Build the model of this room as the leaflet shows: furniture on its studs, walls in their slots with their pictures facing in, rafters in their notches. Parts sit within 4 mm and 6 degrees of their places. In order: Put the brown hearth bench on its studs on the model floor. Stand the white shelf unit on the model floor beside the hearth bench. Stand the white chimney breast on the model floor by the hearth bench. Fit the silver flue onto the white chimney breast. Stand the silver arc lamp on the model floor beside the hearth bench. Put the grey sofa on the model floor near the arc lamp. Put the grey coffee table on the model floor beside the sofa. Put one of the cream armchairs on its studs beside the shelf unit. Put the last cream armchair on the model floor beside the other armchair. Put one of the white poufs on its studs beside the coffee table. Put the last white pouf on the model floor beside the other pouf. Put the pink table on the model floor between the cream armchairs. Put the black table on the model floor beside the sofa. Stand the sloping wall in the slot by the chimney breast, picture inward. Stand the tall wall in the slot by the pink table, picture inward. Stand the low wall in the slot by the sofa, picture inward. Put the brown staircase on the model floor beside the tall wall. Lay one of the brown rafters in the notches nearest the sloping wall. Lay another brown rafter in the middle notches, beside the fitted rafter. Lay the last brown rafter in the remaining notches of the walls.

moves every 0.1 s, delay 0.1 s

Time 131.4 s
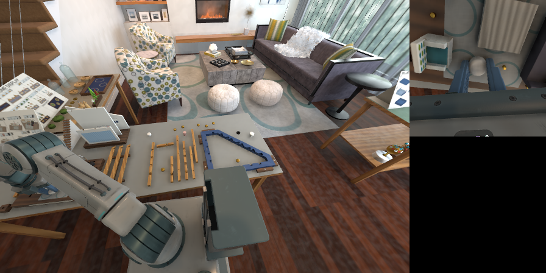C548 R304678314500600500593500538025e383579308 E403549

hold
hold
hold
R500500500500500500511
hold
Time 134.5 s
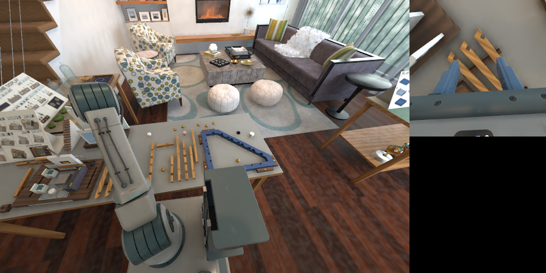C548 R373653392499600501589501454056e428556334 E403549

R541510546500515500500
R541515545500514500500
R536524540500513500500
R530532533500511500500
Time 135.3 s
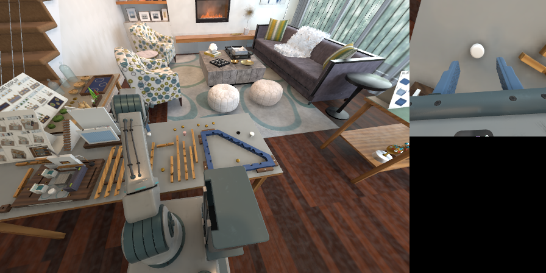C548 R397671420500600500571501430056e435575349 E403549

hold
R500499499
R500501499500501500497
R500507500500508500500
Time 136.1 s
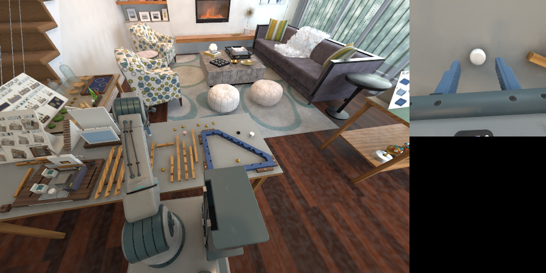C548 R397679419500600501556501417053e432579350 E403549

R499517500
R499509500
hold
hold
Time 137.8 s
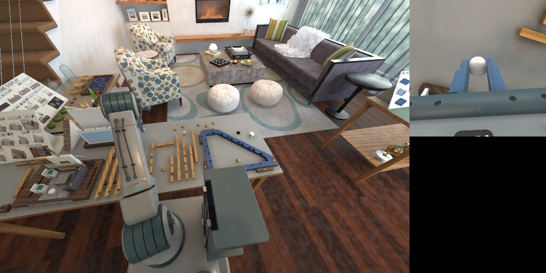C548 R389663410499600501554502416025e430564341 E403549

R463480454499495500500
R461486452499495500500
R460489451500495499500
R460491451500495500500
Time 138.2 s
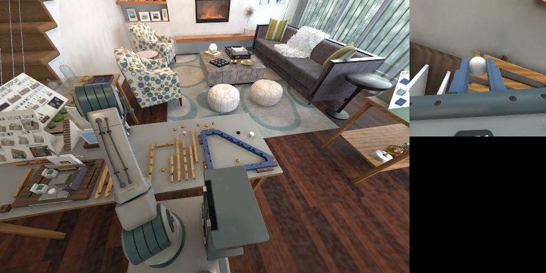C548 R373656389499600501560501420025e424555331 E403549

R460491452500495500500
R461490452499495500500
R461490451499495500500
R461490451500495500500
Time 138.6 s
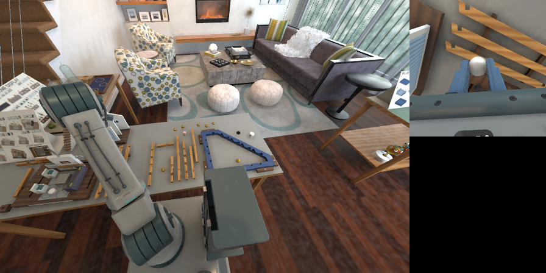C548 R356652368499600500566501424025e417550321 E403549

R460490452500495500500
R460490452500495500500
R460491452500495500500
R461491451500494500500
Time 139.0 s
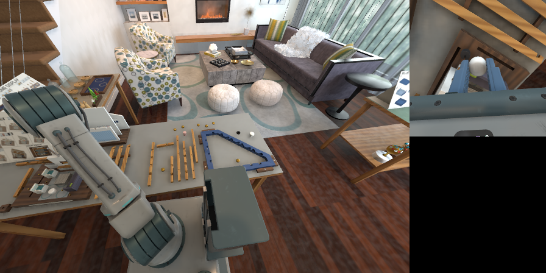C548 R339648347499600501571501430025e410548311 E403549

R461493451499494500500
R461500452499495501500
R462510454500495501500
R467527460500496500500
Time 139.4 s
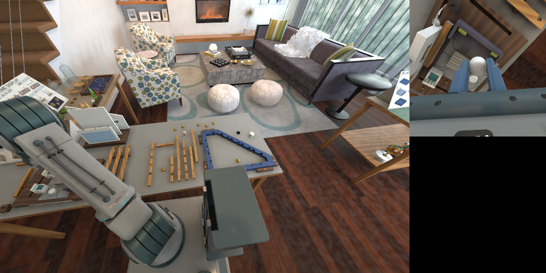C548 R323648326499600500576501436025e400552304 E403549

R474542469500497500500
R483551481
R491549489500499501500
R497539495
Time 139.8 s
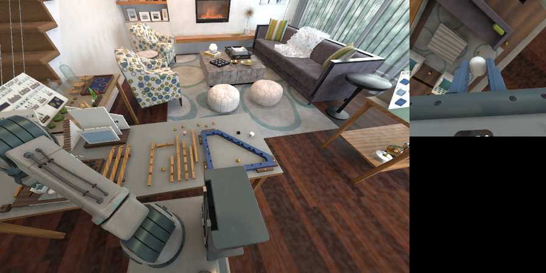C548 R315668316499600500578501438025e389563302 E403549

R499526499
R500513500
hold
hold
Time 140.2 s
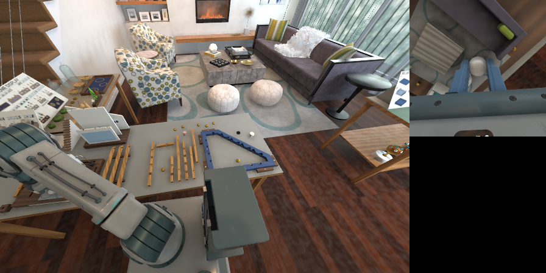C548 R314675316499600500578501438025e387567302 E403549

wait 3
R500502500
R500504500
R500505500
R500505500
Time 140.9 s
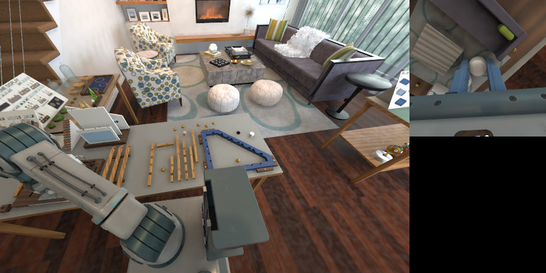C548 R314676316499600500578501438025e387567303 E403549

R500505500
R500505500
R500504500
R500504500
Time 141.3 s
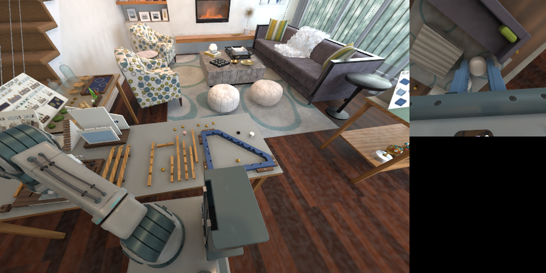C548 R314678316499600500578501438025e386569303 E403549

hold
hold
R500500500
hold
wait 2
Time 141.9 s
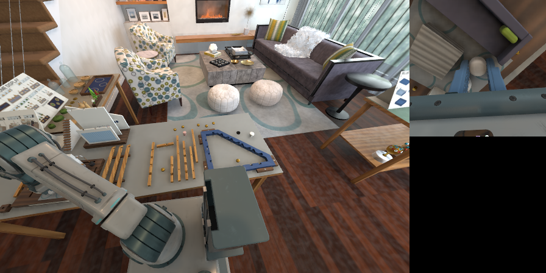C548 R314678316499600500578501438025e386569303 E403549

R500500500500500500511
hold
hold
R500500500
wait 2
R500489500
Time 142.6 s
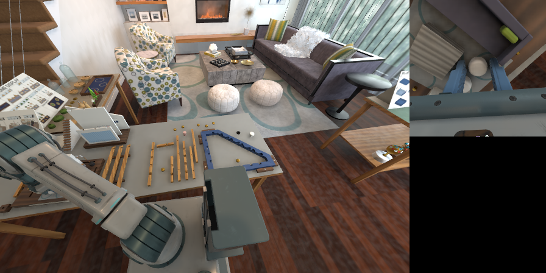C548 R314678316499600500578501438036e386569303 E403549

R500476500
R502459501
R507450504500502500500
R522457516500506500500
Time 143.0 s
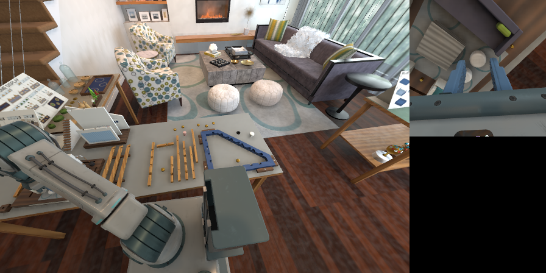C548 R315666316498600500578501438036e392560301 E403549

R538472527500511500520
R548488534500513499500
R551498536500514499500
R551503537500514500500
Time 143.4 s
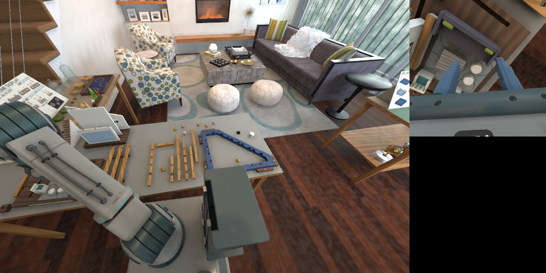C548 R331656328499600501568501426056e404549305 E403549

R551504537500515500500
R552503537500515499500
R552503536499514499500
R552503537500514500500
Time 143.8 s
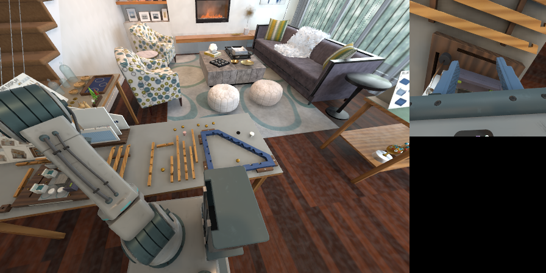C548 R353657344499600501550501413056e415543310 E403549

R552504537500514500500
R552504536500514500500
R552504536500514500500
R551503537500515500500
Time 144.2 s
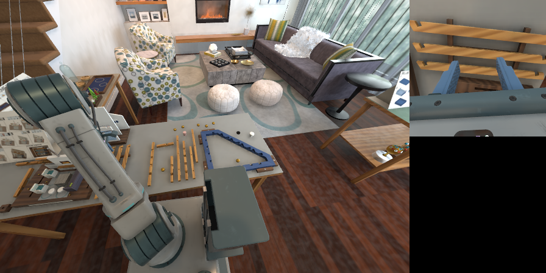C548 R375659360499600501531501405056e425541315 E403549

R551503536500515499500
R552503536500514499500
R552503536500514500500
R552503537500515500500
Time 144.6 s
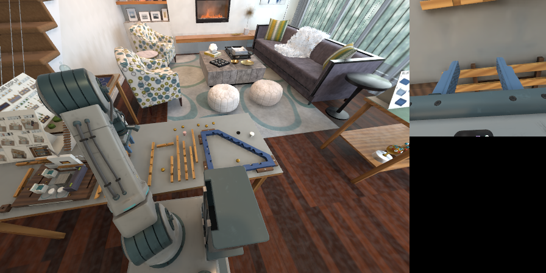C548 R397660377499600501510501400056e434542322 E403549

R551504537500514500500
R551504537500514499500
R552503537500515500500
R552503536500515500500
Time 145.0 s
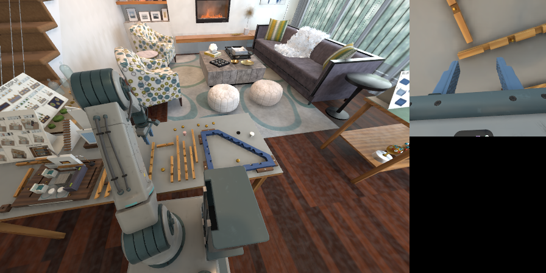C548 R419662393500600500488500401056e442546330 E403549

R552504536501514500500
R551504536501514499500
R551505537500514499500
R550508536500514500500
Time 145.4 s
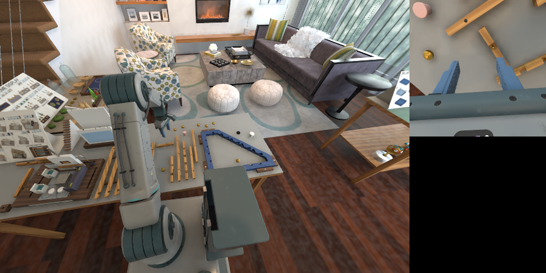C548 R441663409500600501467501405056e450553339 E403549

R547512533501513500500
R535515524501510500500
R521517514500506500500
R509511507
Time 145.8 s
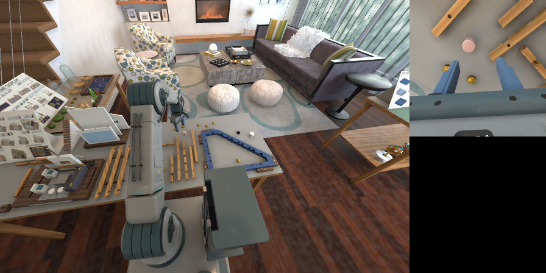C548 R459669421500600500452500412056e457563347 E403549

R503504502
R500499500501500500500
hold
R500502500500500500494
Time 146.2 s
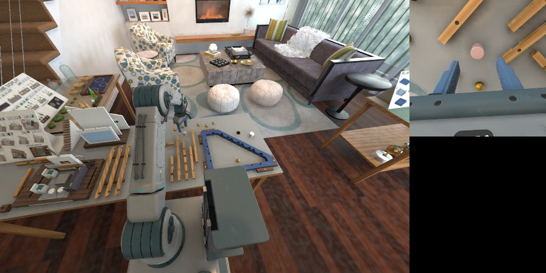C548 R460671422500600501451501413056e457564347 E403549

R503513498
R505524497
R504526497
R502521499
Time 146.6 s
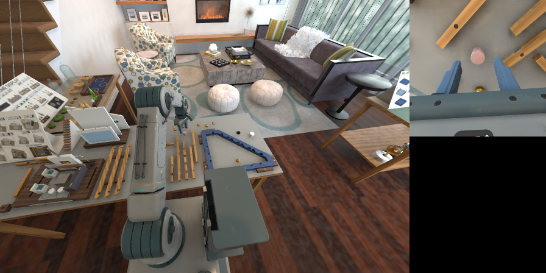C548 R462678421500600500451500413050e458568350 E403549

R501512499
hold
hold
R500499500501500500460
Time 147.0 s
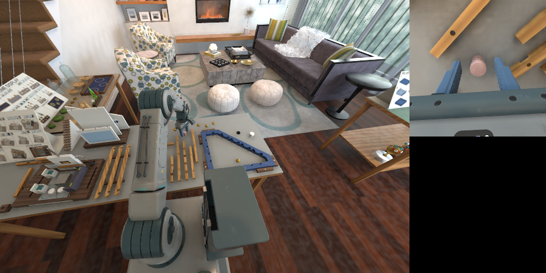C548 R462682421500600501451500413050e458569351 E403549

R500499500500500500460
R499499500500500500460
R500500500500500500477
R500500500
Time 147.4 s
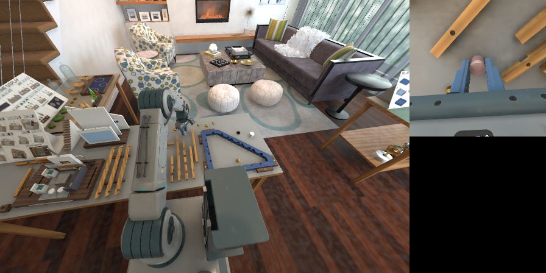C548 R462682421500600501451501413023e458569350 E403549

hold
hold
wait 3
R500493500
R500484499
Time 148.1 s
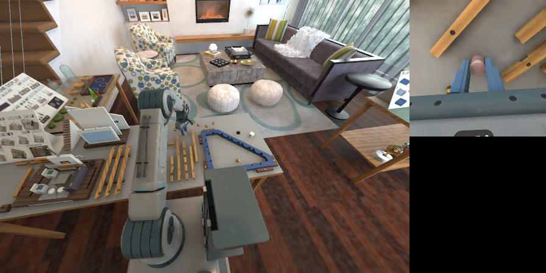C548 R462681421500600501451501413022e458569350 E403549

R501471494
R501462488
R503456477
R504456467
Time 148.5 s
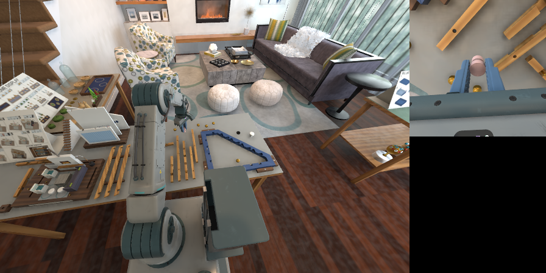C548 R463666416500600501451501413022e458557342 E403549

R505460460
R505466458
R504475465
R503483474
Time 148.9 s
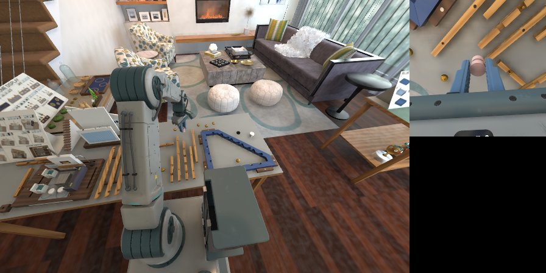C548 R465651400500600502451501413022e459541328 E403549

R501492487
R500498496
hold
hold
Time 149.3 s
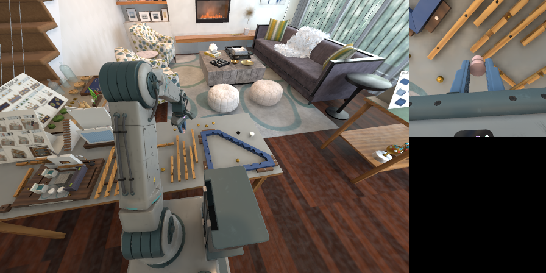C548 R465649396500600501451501413022e459539324 E403549

hold
B503500500
B509500500
B515500500
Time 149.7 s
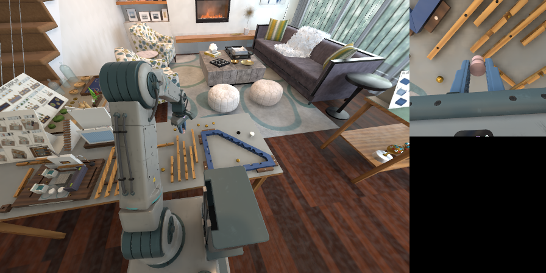C548 R465649396500600501451501413022e459539324 E403549

B522500500
B528500501
B534500501
B539500501
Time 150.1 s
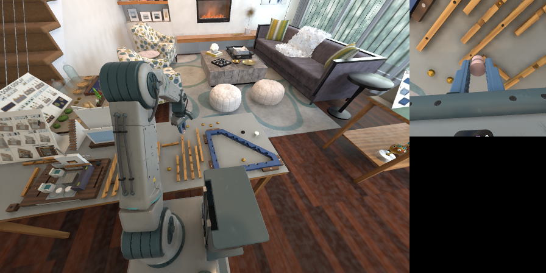C548 R465649396500600501451501413022e459539324 E403549

B545500501
B550500501
B555500501
B559500500
